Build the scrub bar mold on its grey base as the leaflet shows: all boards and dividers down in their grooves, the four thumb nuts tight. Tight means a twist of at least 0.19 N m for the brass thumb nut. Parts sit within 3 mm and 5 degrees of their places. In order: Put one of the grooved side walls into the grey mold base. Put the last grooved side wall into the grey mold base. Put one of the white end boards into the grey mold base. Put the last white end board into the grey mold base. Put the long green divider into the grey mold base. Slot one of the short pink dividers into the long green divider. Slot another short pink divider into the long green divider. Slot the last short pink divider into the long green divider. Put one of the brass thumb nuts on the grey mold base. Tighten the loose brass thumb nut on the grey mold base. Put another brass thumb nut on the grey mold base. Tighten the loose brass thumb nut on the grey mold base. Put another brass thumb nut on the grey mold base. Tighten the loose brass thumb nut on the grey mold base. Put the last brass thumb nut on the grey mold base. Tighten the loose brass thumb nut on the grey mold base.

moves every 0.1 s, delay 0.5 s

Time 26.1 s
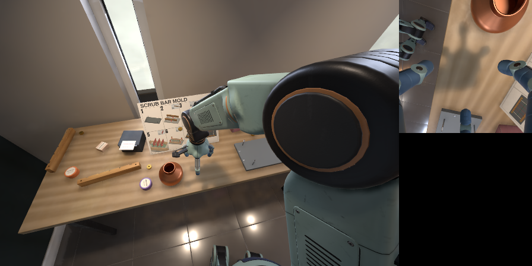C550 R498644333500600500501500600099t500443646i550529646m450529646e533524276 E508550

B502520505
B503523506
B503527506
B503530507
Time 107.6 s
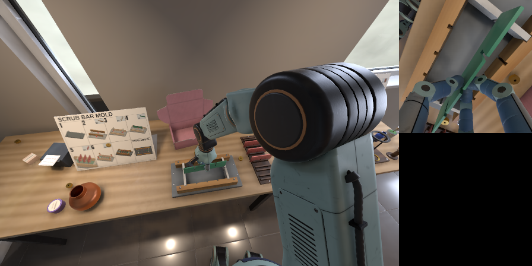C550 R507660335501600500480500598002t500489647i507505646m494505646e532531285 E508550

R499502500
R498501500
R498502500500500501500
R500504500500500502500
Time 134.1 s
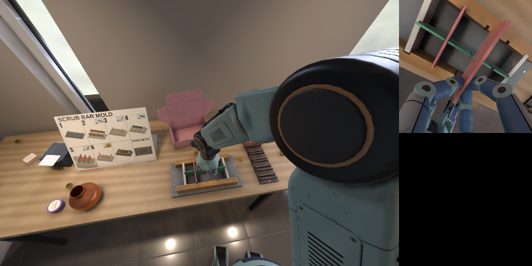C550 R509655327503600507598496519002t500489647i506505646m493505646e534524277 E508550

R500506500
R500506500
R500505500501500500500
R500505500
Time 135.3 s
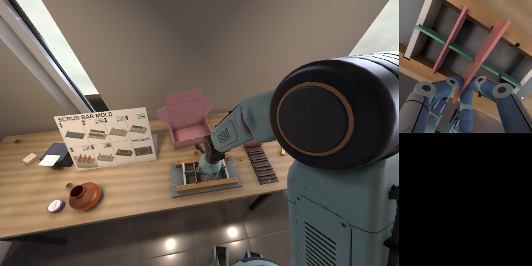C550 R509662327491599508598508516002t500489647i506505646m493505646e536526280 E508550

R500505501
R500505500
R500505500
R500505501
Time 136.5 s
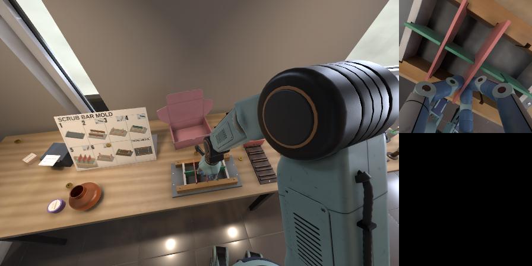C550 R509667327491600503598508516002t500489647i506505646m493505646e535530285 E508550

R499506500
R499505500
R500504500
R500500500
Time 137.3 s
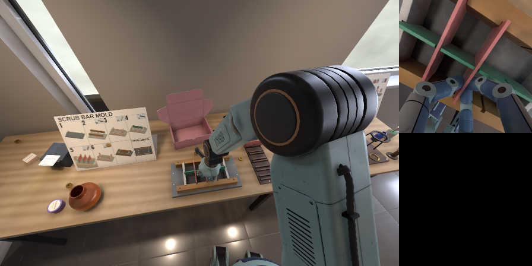C550 R509672327491600503598508516002t500489647i506505646m493505645e534533288 E508550

hold
Ri495495497
Rt500504497i498497498m502498498
Rt500498499i504501500m496501500
Rt500494500i509503501m492503501
Rt500494500i509504501m491504501
Rt500495500i509503501m493503501
Rt500498500i509503502m497501501
Ri510503502
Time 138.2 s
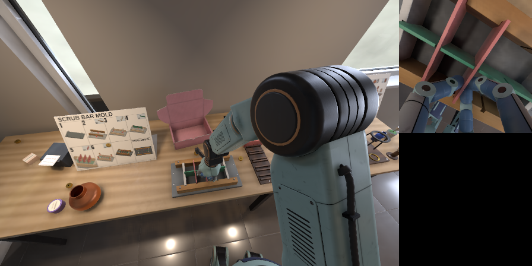C550 R509672327491600503598508516003t500489647i506505646m493505645e534532287 E508550

Ri510504503m498501501
Ri511504503
Ri512504504
Ri512504504m497501502
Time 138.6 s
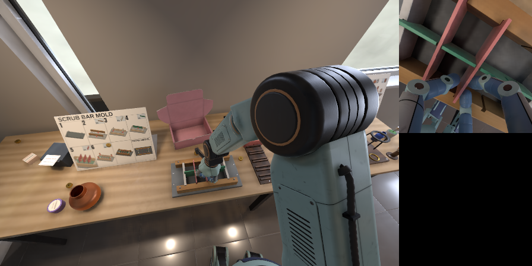C550 R509672327491600503598508516015t500482647i510507645m486508646e534532288 E508550

Ri513504504m496501502
R500499503i513504504
R500490503i514504504m495501502
R502481503500498500500t500495500i519507503m490504501
R509476507499491499500t500490500i518508501m491505500
R518475513499484499500i509505499m494504499
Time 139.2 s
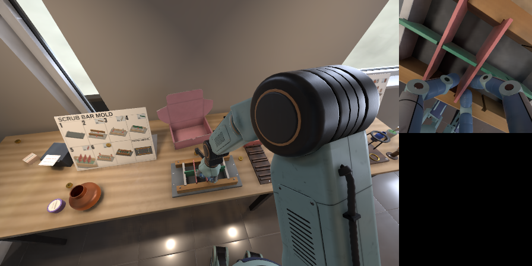C550 R509671327491600503598508516016t500482647i512508645m487509646e534532287 E508550

R529484521499480499500i498501498
R537495526499479498500i493498499
R540501528500479498500
R540501528500479499500i496498500
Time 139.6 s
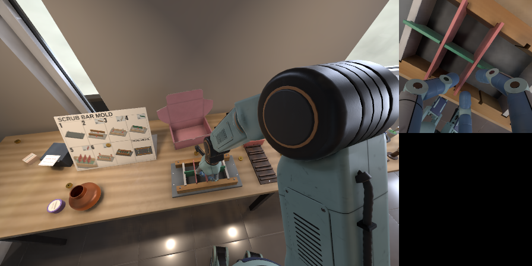C550 R510666327491600503598508518032t500479647i526513649m480511648e535530285 E508550

R540500528500478498500
R540500529501478498500
R540501528501479498500
R540501528501478498500
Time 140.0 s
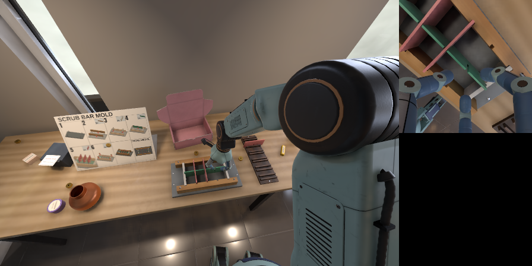C550 R523660337493600500588506547042t500472647i527515647m476514647e542528285 E508550

R540500528501478498500
R540500528501478499500
R540500528501478499500
R540501528501479498500
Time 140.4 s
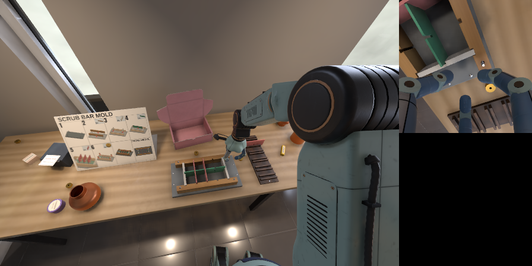C550 R541660350495600498568505573040t500472647i524514647m476514647e549533291 E508550

R540501528501479498500
R540501528502478499500
R540500528502478499500
R538500527501480499500
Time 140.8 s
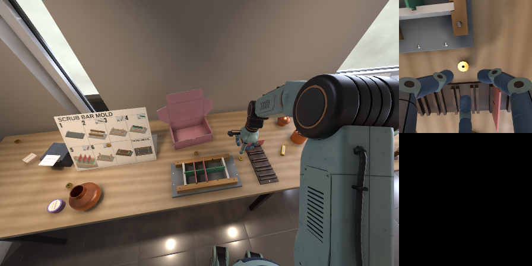C550 R559661362497600498540503592040t500472647i524514647m476514647e556539297 E508550

R530501521501484499500
R521501514502488499500
R511500508
hold
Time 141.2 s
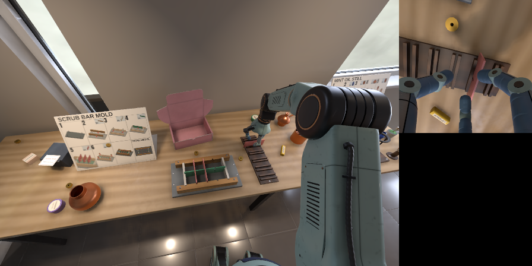C550 R577661375499600499508501600040t500472647i524514647m476514647e564548303 E508550

R500500500
R500500500500500500500
hold
hold
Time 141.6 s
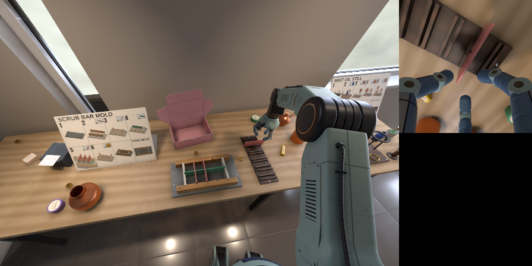C550 R589661383500600500486500599040t500472647i524514647m476514647e570558307 E508550

R499507500500499500500
R499515500
R500520500500499500500
R500522500
R500520500
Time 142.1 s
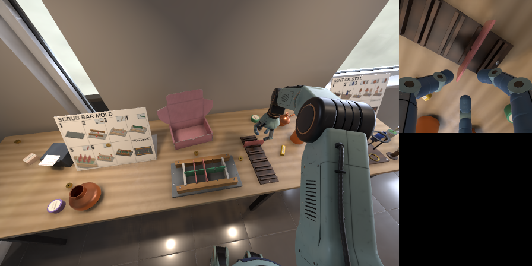C550 R589661383500600501485500599040t500472647i524514647m476514647e571558307 E508550

R500516500
R500509500
hold
hold
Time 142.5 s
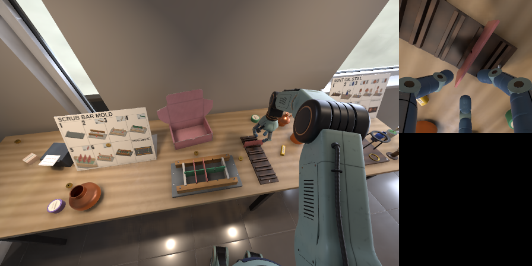C550 R589667383500600500484500599040t500472647i524514647m476514647e571561309 E508550

Rt500505500i495497500m505497500
hold
Rt500505500i494497500m505497500
Rt500505500i494497500m505497500
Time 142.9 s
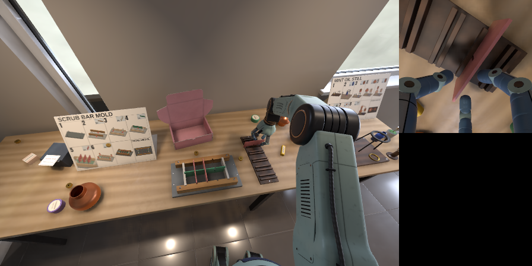C550 R589674383500600500484500599040t500472647i524514647m476514647e572565310 E508550

Rt500505500i494497500m505497500
Rt500505500i494497500m505497500
Rt500505500i494497500m505497500
Rt500505500i494497500m505497500
Rt500505500i494497500m505497500
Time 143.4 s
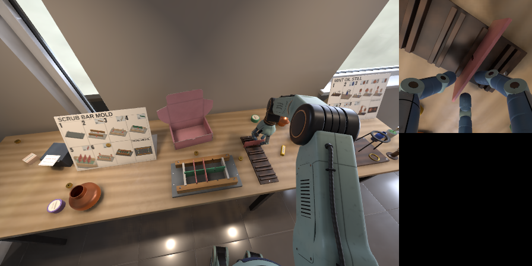C550 R589674383500600500484500599030t500477647i520511647m480511647e572565310 E508550

Rt500505500i494496499m506497499
Rt500505500i494496499m506497499
Rt500500499i499499499m505497500
Rt500500499m505497500
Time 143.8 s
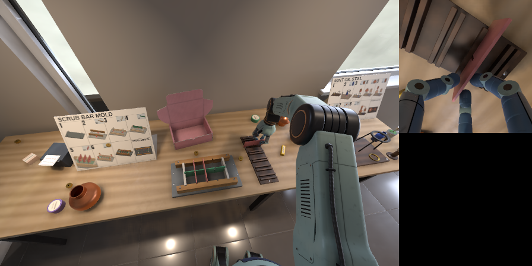C550 R589674383500600500484500599016t500483647i513508647m486508647e572565310 E508550

Rt500506497i494496496m504497497
Rt500510496i490494495m506496495
hold
Ri492494496
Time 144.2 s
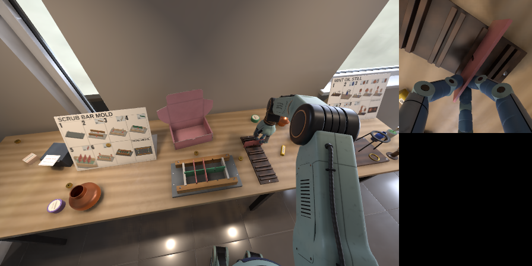C550 R589674383500600500484500599005t500488648i507505648m492505647e572565310 E508550

Rt500507498m506495496
hold
hold
hold
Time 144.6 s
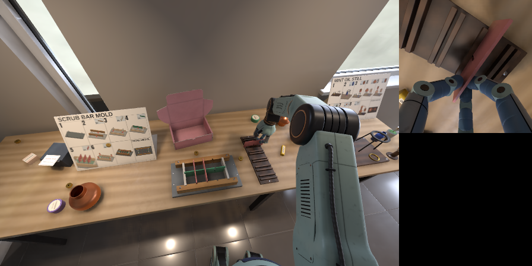C550 R589674383500600500484500599002t500488647i506505647m493505647e572565310 E508550

hold
hold
R500489500t500507496i493493495
R500476499500501500500
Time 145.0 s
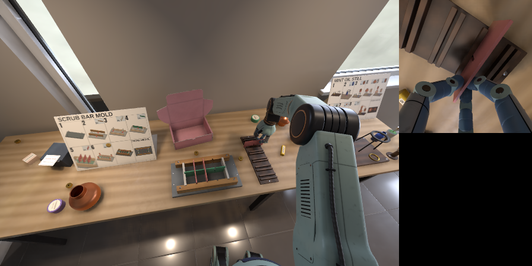C550 R589674383500600500484500599002t500489648i506505647m493505647e572565310 E508550

R498464498500509500500
R495461495500518501500
R482468486500524501500
R469481475500526501500
R462492469500524501500
R460498468500522501500
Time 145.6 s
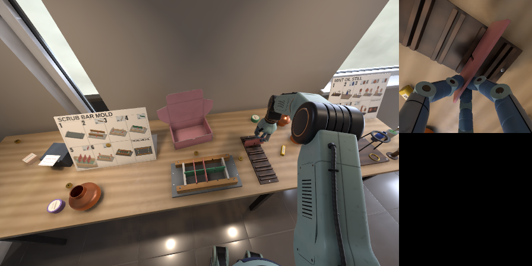C550 R589668383500600501485499599002t500489647i506505647m493505647e571562309 E508550

R459500468501523501500
R459501467501524501500
R459501466500524501500
R460501467500523501500t500507497i494492495m505495496
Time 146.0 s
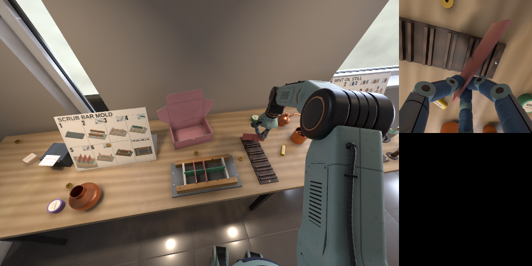C550 R581655377499600501518499598002t500489647i506504647m493505647e567548302 E508550

R459501467501524501500
R459501467501524501500
R460500468500524501500
R460500468500524501500
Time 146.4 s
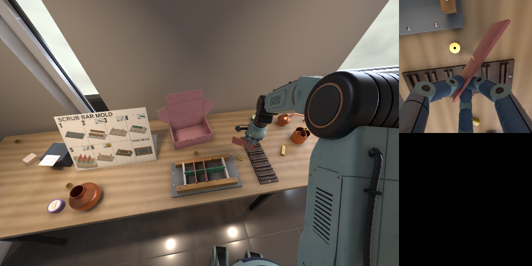C550 R563655363499600504551497586002t500489647i506504647m493505647e559536294 E508550

R460501468501524501500
R462501469501522500500
R468500474501519500500
R478501482500514501500
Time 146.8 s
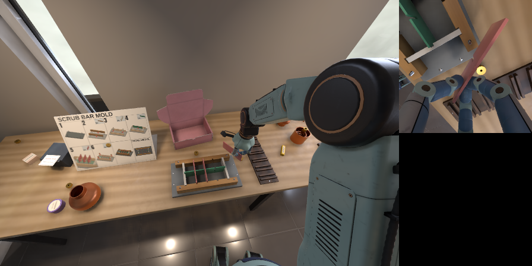C550 R546655348500600505578497563002t500488647i506504647m493504646e551528286 E508550

R489500491500507501500
R497500498m504495497
hold
hold
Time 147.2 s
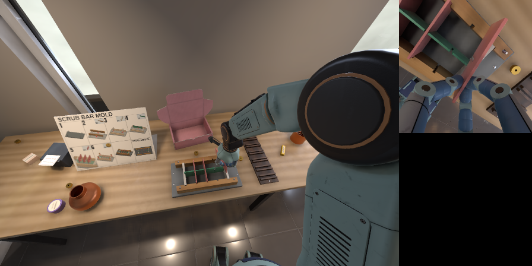C550 R528656334502600507595496532002t500488648i506504647m493504646e543524279 E508550

R500500500500501501500
R500502499502502506500
R500505498505504511500
R501506498504503508500
